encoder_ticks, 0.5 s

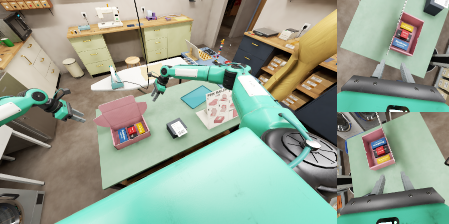R joints 77 40 -93 75 112 -59 -56, 690 -183 243, 2 54 -84, 99 -15 -7, 45. L joints 88 46 -103 82 110 -63 -49, 672 255 281, 2 -38 -93, -98 -20 7, 44. Torso joints 824. Base. Head -25 52. Camera 124 -32 808, 56 -27 -79, -43 -90 0
2920,2504,995,2906,3324,1381,1416,45,3046,2574,880,2977,3300,1334,1490,44,824,0,0,2048,1759,2637

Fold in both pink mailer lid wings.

2872,2431,1037,2783,3360,1346,1223,45,2994,2510,902,2862,3341,1328,1303,44,824,0,0,2048,1759,2637
